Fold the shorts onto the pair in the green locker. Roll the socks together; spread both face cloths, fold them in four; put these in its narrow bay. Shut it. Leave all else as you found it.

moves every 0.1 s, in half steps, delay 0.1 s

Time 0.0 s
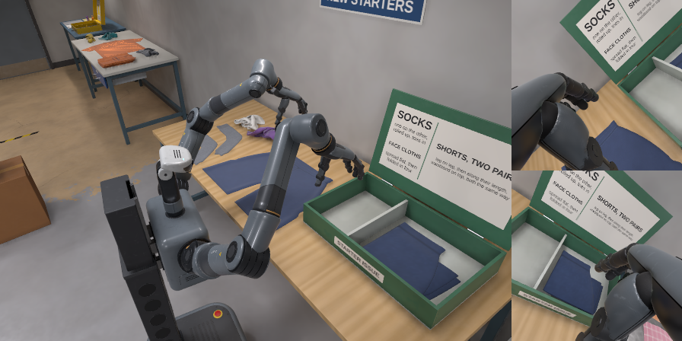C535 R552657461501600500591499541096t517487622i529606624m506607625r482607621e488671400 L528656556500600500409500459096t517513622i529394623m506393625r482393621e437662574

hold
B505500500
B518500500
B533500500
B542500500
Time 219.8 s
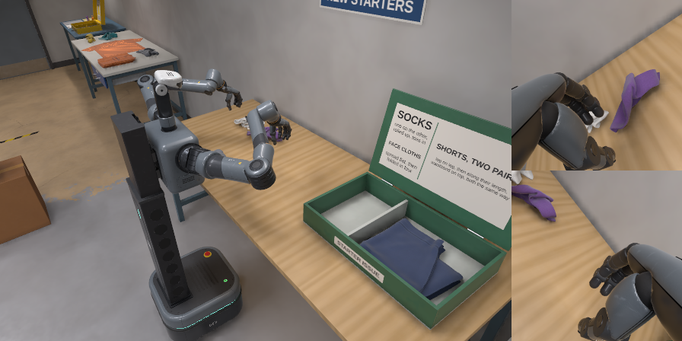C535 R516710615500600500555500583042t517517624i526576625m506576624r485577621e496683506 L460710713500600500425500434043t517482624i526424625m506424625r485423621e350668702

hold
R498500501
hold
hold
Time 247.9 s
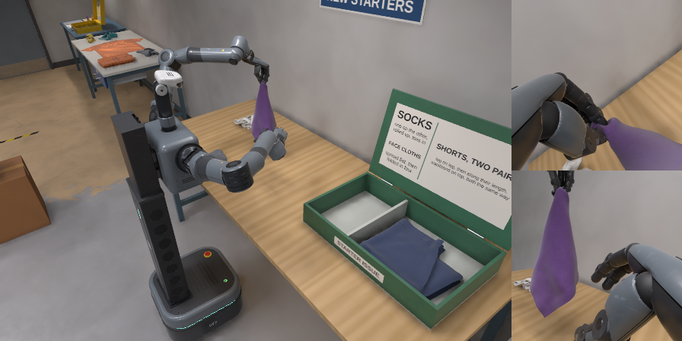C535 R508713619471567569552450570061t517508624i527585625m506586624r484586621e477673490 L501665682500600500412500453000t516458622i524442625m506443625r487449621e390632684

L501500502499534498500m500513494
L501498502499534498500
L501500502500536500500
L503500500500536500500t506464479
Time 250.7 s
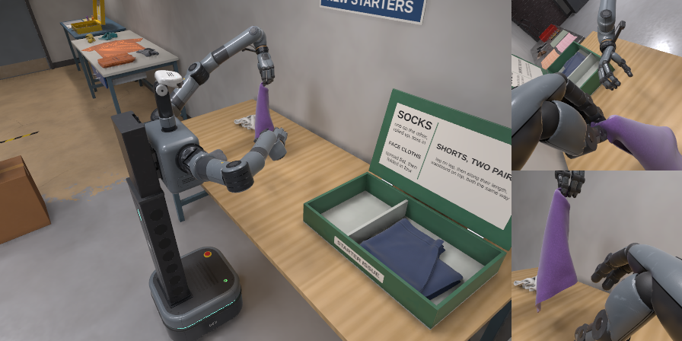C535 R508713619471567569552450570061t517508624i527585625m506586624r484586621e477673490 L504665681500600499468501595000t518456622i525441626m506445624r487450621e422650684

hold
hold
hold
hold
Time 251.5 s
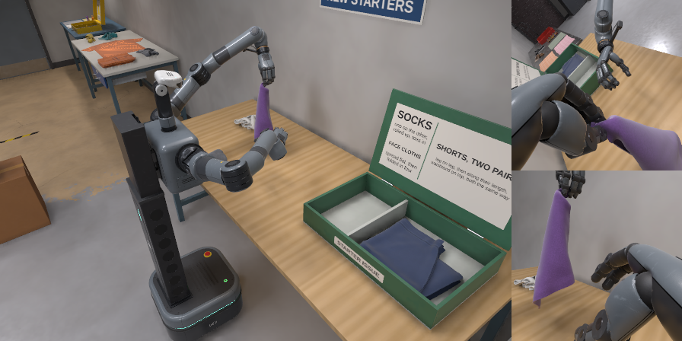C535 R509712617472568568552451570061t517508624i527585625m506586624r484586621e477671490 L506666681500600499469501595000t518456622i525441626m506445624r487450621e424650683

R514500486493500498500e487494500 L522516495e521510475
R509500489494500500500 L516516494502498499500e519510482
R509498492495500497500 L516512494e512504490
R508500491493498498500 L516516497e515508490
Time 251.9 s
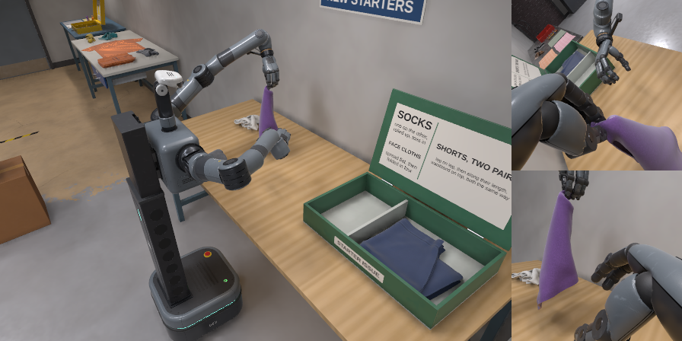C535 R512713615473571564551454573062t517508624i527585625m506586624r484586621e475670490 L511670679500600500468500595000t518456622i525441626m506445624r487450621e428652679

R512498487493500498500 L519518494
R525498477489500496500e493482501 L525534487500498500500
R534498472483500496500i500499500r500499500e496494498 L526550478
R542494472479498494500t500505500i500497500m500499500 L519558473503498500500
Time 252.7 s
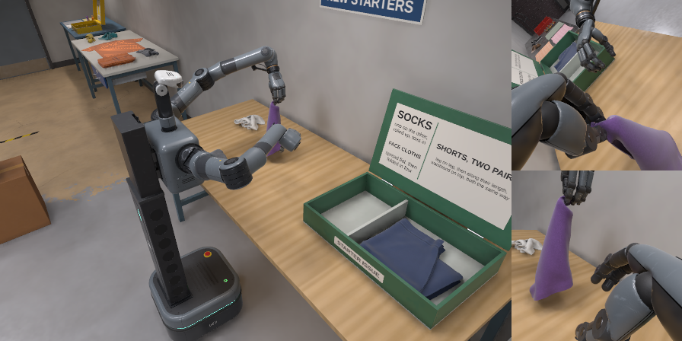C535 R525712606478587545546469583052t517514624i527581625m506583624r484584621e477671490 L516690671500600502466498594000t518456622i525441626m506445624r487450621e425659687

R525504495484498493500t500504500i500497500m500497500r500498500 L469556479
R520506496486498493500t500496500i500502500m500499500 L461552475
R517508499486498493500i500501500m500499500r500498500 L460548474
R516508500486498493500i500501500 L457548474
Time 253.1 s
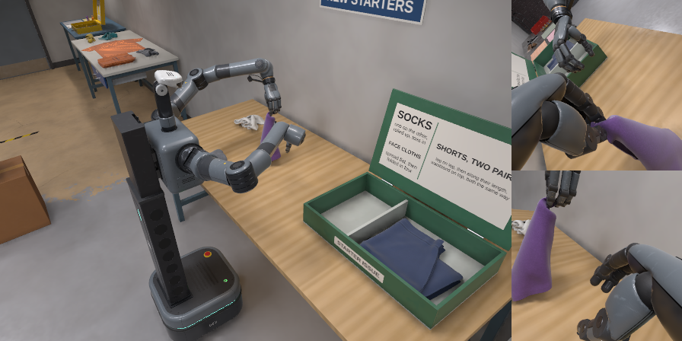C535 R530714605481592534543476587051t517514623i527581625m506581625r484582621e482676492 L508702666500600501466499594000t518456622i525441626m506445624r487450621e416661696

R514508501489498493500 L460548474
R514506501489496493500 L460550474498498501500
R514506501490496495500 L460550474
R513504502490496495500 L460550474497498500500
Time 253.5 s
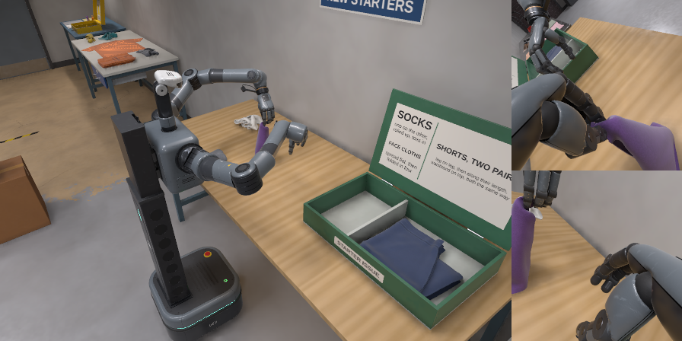C535 R534715605485595526540481590052t517512623i527581625m506581625r484581621e486680494 L499713660500600501465499594000t518456622i525441626m506445624r487450621e408663701

R513504502490498495500 L458548475499496498500
R511504504492498494500 L458548475500496500500e468498511
R510504502492496494500 L457548474
R508504504489496493500 L458548472500498500500
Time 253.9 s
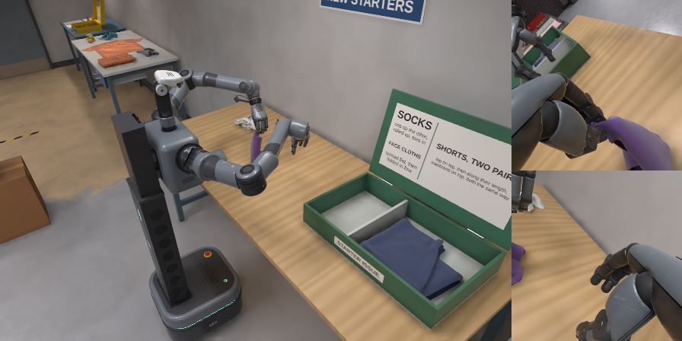C535 R536716605488597520537486592052t517512623i527581625m506581625r484581621e489682497 L490723655500600501463499593000t518456622i525441626m506445624r487450621e401664704

R508506504489498493500 L458548472500496500500
R505506506490498495500 L457548474
R504506507492496494500 L455546472500498500500
R502508506492496494500 L457546471500496500500e480498504
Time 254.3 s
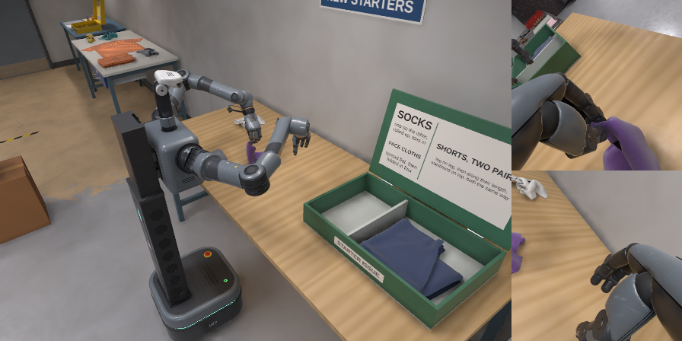C535 R538718606492599512534491593052t517512623i527581625m506581625r484581621e492685500 L481733649500600501461499592000t518456622i525441626m506445624r487450621e395665706

R502510506492496494500 L457546471498496501500e481496503
R501510507492496494500 L455544472
R501510510490496495500 L455544472500498500500
R499510511490496495500 L455544472500496500500
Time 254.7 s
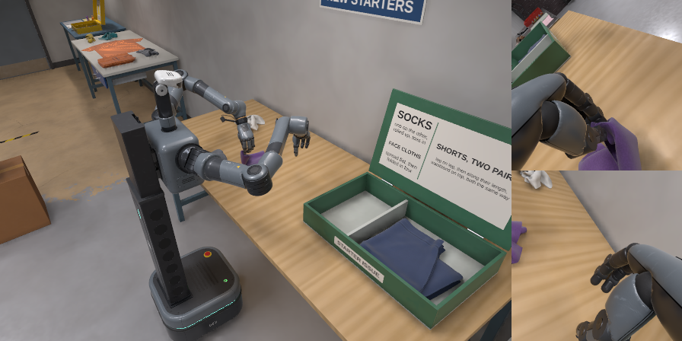C535 R538720608496600506531496595052t517512623i527581625m506581625r484581621e494686502 L472743643500600500459500591000t518456622i525441626m506445624r487450621e391665707

R498510510492496494500 L457540474
R496510508493498495500 L466530479500498500500
R497506505496498495500 L480520486
L488512492
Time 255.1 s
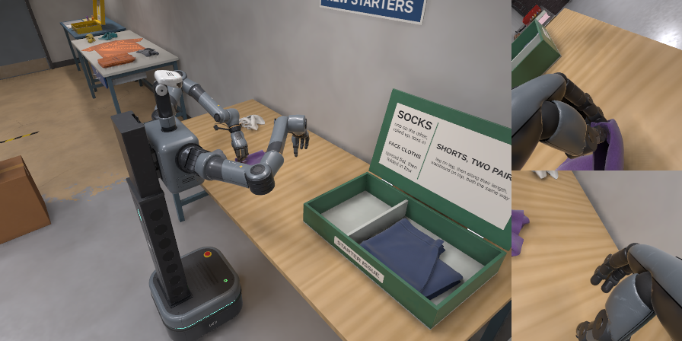C535 R538722609500600501529499596052t517512623i527581625m506581625r484581621e496688505 L465750638500600500457500590000t518456622i525441626m506445624r487450621e390666708

R498502501 L490508495
hold
hold
hold
R494502518497496500500
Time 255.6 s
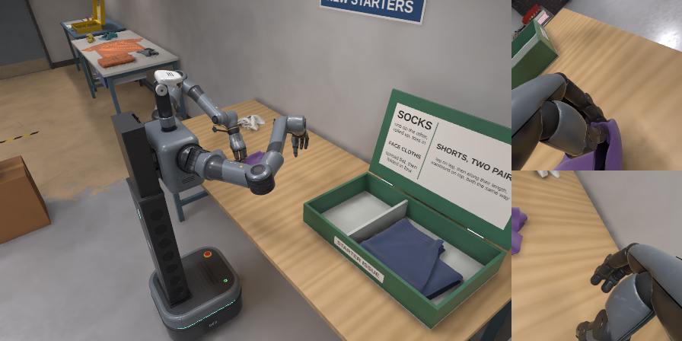C535 R538722609500600501529499596052t517512623i527581625m506581625r484581621e496688505 L464751638500600500457500590000t518456622i525441626m506445624r487450621e389666708

R488506539496490501500t500501500r500499500
R482508562496484501500i500499500m500499500
R476508578496482501500i500499500m500499500
R473510583494480500500t500505500i500498500m500499500
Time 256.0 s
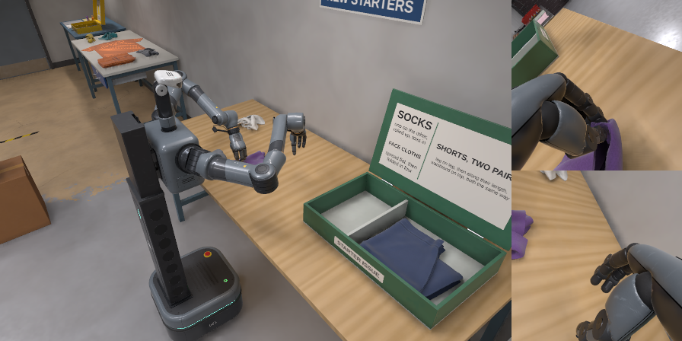C535 R535723619499600498521502598051t517513623i527580625m506581625r484581621e502693516 L464751638500600500457500590000t518456622i525441626m506445624r487450621e389666708

R473510583496480498500t500501500m500498500r500499500
R473508583497480500500t500504500i500498500
R472510581496480501500t500499500i500499500m500499500r500499500
R472510581496480501500
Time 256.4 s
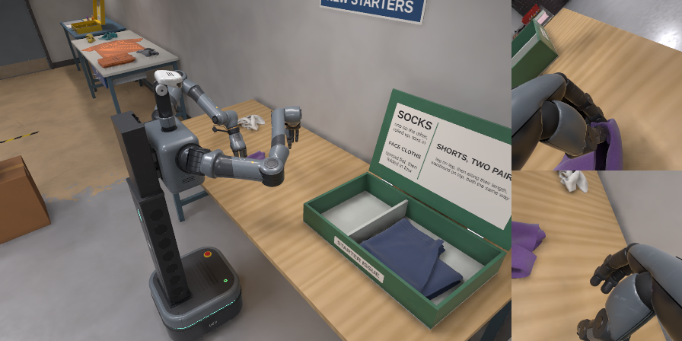C535 R530725637500600494506506600046t517516623i526579625m506579625r484580621e508696533 L464751638500600500457499590000t518456622i525441626m506445624r487450621e389666708

R475510579497480500500t500499500
R481506561497484500500
R487504540499490498500m500499500r500499500
R491502523499494498500
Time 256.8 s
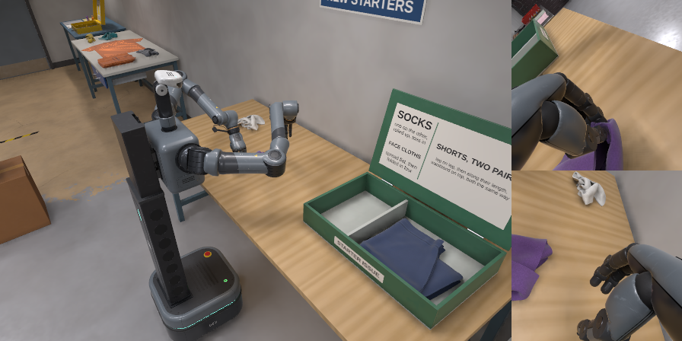C535 R525727651500600491493509599047t517515623i526578625m506579625r485580621e509697548 L464751638500600500457500590000t518456622i525441626m506445624r487450621e389666708

R493502514500496500500
R498500507
hold
hold
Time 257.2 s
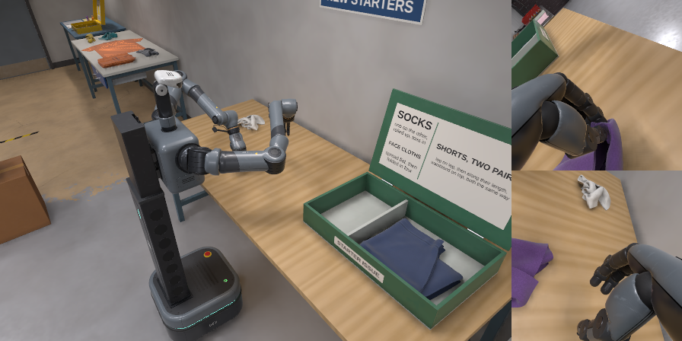C535 R524728654501600491491509599047t517515623i526578625m506578625r485579621e509698550 L464751638500600500457500590000t518456622i525441626m506445624r487450621e389666708

hold
hold
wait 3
R491504502500506500500t500502500i500499500m500499500r500499500
R483510504500514500500t500507500i500496500m500498500r500497500
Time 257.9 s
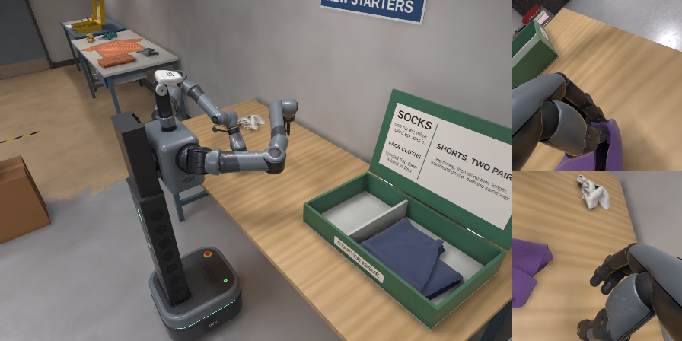C535 R524728654500600491493509599046t517515623i526578625m506578625r485579621e509698550 L464751638500600500457500590000t518456622i525441626m506445624r487450621e389666708

R472518508499522498500t500501500i500499500m500499500e500500494
R468524511497526500500t500508499i500495499m500497499r500497500e500498497
R466530513498528501500t500501500i500498500m500498500e499510498
R468534511500528500500t500505500i500497500r500497500e498516501
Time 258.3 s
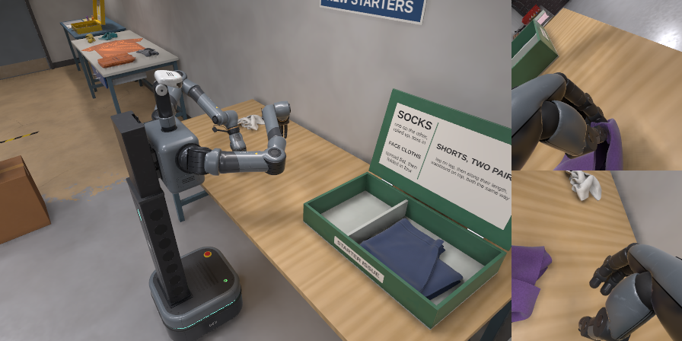C535 R517733656498599490511510599036t517522623i526574624m506575624r485575621e509699549 L464751638500600500457500590000t518456622i525441626m506445624r487450621e389666708

R469536510499528498500t501513498i499492499m500496500
R471538509497528500500t500501500i500497500m500496500r500497500
R472542510498528501500t500503500i500498500m500498500
R474544509500528500500t499496501m500499500r500497500
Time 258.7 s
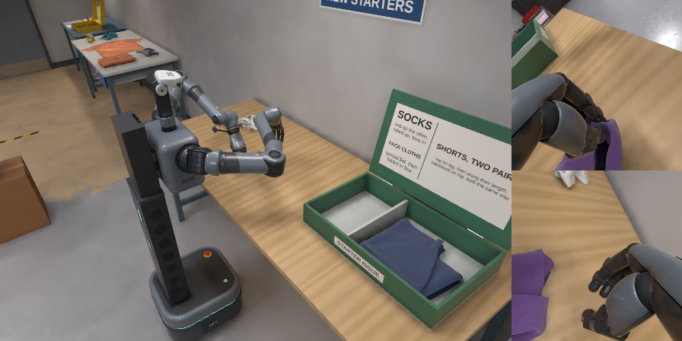C535 R511741659496599489531511594028t517526623i526570624m506572624r485572621e508702550 L464751638500600500457500590000t518456622i525441626m506445624r487450621e389666708

R475544508499528498500t500499500
R475546508497528500500t500505499i500496500m500498500r500497500
R475550511498526501500t500499500i500501500m500500501
R478554511500524500500t500504500i500498500m500499500
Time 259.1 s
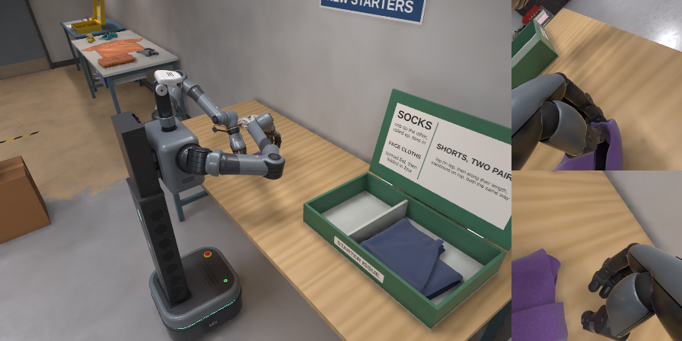C535 R506751661494599489550512586025t517528623i525568624m506571625r485569621e507708554 L464751638500600500457500590000t518456622i525441626m506445624r487450621e389666708

R484558506499520498500t500497501i500500501m500498500
R488556502499514498500t500502500i500498500m500498499
R494544500500508500500t500497500i500501500m500498500
R498530501t500498500i500501500e497508500
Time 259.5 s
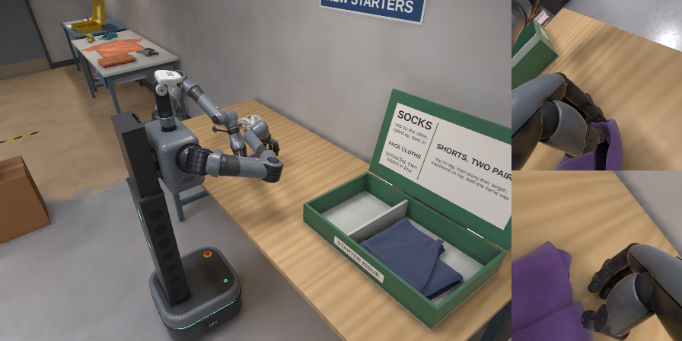C535 R503762662493599490559513580024t517528623i525567625m506569624r486568621e505714556 L464751638500600500457500590000t518456622i525441626m506445624r487450621e389666708

R500520500i500501500
R500512500
R500506500
hold
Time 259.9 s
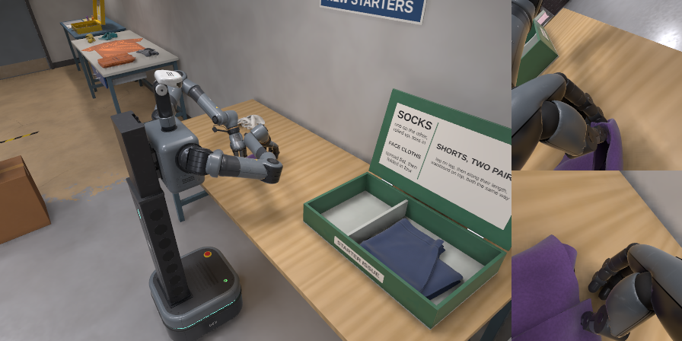C535 R503765662493599490559513579026t517526623i525568625m506568625r486568621e505715556 L464751638500600500457500590000t518456622i525441626m506445624r487450621e389666708

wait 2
R499502498
Re506482500
R500502500e508474501
hold
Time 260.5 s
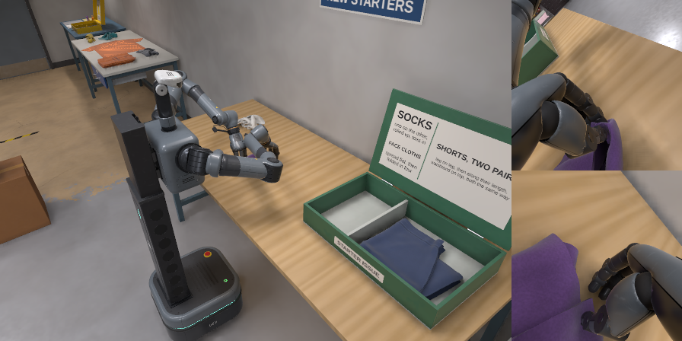C535 R503766662493599490559512579026t517526623i525568625m506568625r486568621e506712556 L464751638500600500457500590000t518456622i525441626m506445624r487450621e389666708

R499504498e503490500
Re504482502
R500504500e505476503
R500504500e505474503
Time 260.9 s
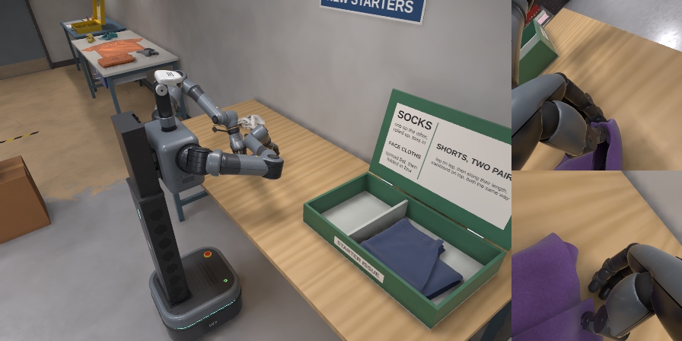C535 R503767662493599490559513580026t517526623i525568625m506568625r486568621e507708557 L464751638500600500457500590000t518456622i525441626m506445624r487450621e389666708

R500504500e505474503
Rt500502500i500498500m500497500r500497500e504476502
Rt500503500m500499500r501494500
Rt501512498i499493499m500497499
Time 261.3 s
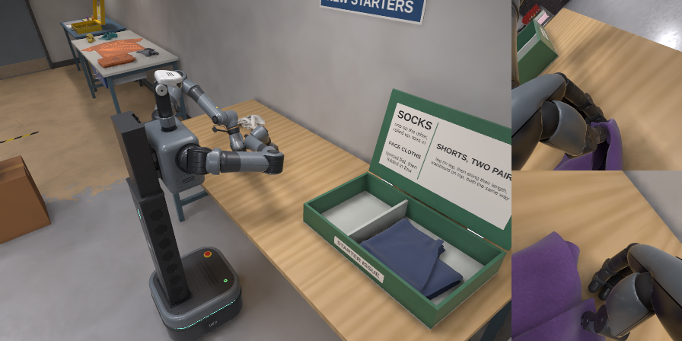C535 R503767662493599490559513579023t517527623i525567625m506567625r486566621e507704557 L464751638500600500457500590000t518456622i525441626m506445624r487450621e389666708

R500504500t502520494i499489497m500494498r500496500e501492502
R500504500t500499500i500499500m500498500r500500499e503484503
Rt499498500i500500501r500498500e503482503
R500502500t500507498i500495499m500498500r500497500
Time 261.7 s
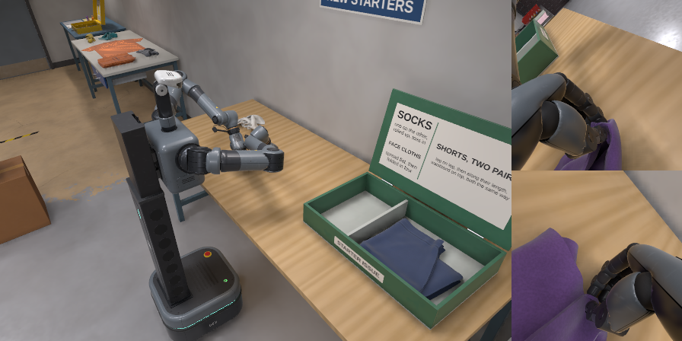C535 R503768662493599490559513579012t518535622i525562624m506564624r486562621e508701558 L464751638500600500457500590000t518456622i525441626m506445624r487450621e389666708

Rt502522492i499487496m500494498e501486502
Rt502517494i499490496r500498500
R500502500502500499500t501508497i500495498m500497499r500498500
R500504500t501502500i500497499m500499500r500497500e501490502
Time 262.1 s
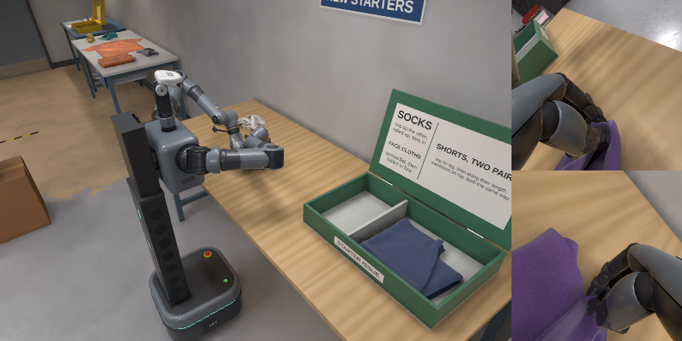C535 R503768661493599490559512580000t517543620i524557623m506560623r486559621e508700558 L464751638500600500457500590000t518456622i525441626m506445624r487450621e389666708

Rt500499501i500498500m500500501
Rt500497502i500499501
Rt500496502i500500501r500499500
R499506498i500499500r500499500
R499506498r500498500
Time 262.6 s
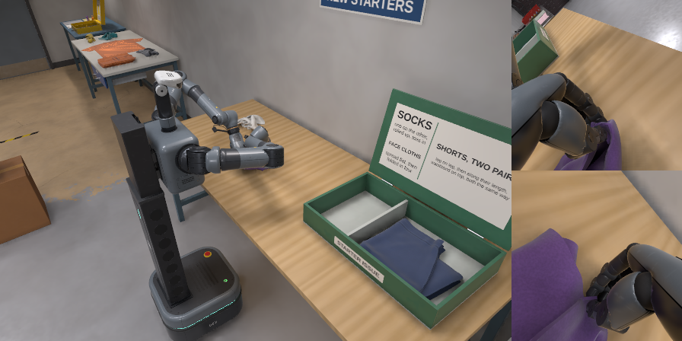C535 R503768661493599491560511580002t517540621i524557624m506560624r487555621e508698558 L463751638500600500457500590000t518456622i525441626m506445624r487450621e389667708

Rt500499501m500499500
R499504498t501506498i500495498m500497499
Rt502514495i499491497m500495498
Rt502514494i499490496m500495498
R500504500t502517492i499488495m500495498
Rt505528484i498481491m500491496r500499500
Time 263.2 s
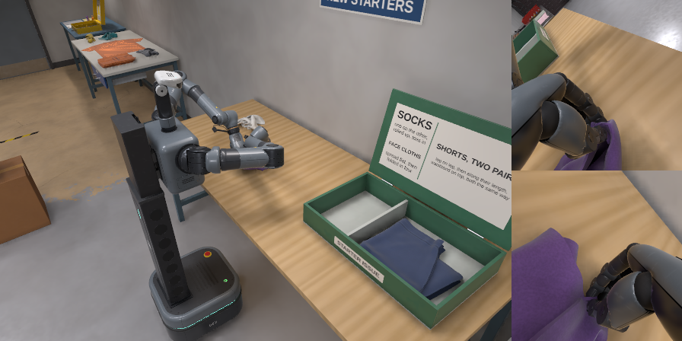C535 R503768661493599491560512579000t517543621i524556624m506558623r487555621e508698558 L463751638500600500457500590000t518456622i525441626m506445624r487450621e389667708

Rt505530483i498480491
R500504500t505530483m500490496
Ri498481491r500499500
Rt506530482i498480490m500489495
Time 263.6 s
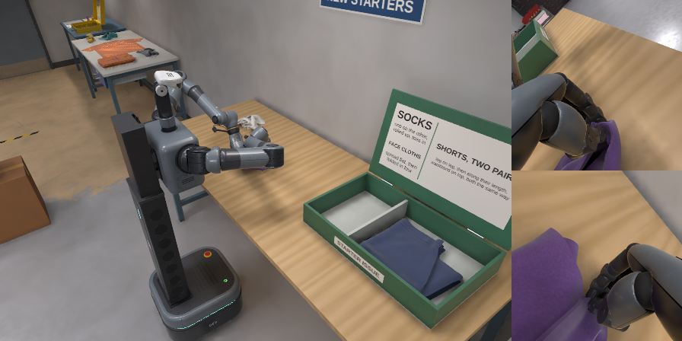C535 R503768661493599491560512579000t517545620i524554623m506558624r487554621e508698558 L463751638500600500457500590000t518456622i525441626m506445624r487450621e389667708

Rm500488495r500498500
R503506500t506532481
hold
Ri498481491
